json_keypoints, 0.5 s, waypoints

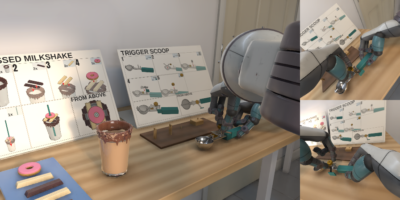R 679 133 18, 9 70 -71, 99 -13 0, 9, tips 24 37 154, 24 77 155, 9 55 78. L 685 214 63, 4 -2 -100, -90 44 -4, 6, tips 20 -40 153, 26 -77 155, 9 -56 87. Camera 223 967 396, 70 -66 -29, -68 -73 2
{"right": {"points": [668.5, 49.4, 103.5, 664.8, 134.7, 18.0, 693.9, 130.9, 17.9], "thumb": [23.7, 36.5, 153.6], "index": [24.0, 77.2, 155.1], "middle": [9.2, 55.4, 78.3]}, "left": {"points": [680.2, 216.6, 183.1, 673.0, 220.1, 62.7, 696.4, 208.8, 63.8], "thumb": [19.9, -39.8, 153.0], "index": [25.9, -76.8, 155.2], "middle": [8.9, -55.8, 86.7]}}

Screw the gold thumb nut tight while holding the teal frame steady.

{"right": {"points": [668.7, 50.8, 95.1, 669.1, 134.9, 9.0, 689.0, 132.3, 8.8], "thumb": [20.7, 48.5, 149.6], "index": [25.6, 63.6, 151.2], "middle": [9.2, 54.7, 78.9]}, "left": {"points": [681.6, 217.2, 182.1, 677.0, 219.4, 61.7, 694.9, 210.7, 62.6], "thumb": [11.7, -54.3, 152.1], "index": [33.4, -63.3, 152.9], "middle": [8.9, -55.8, 86.4]}}
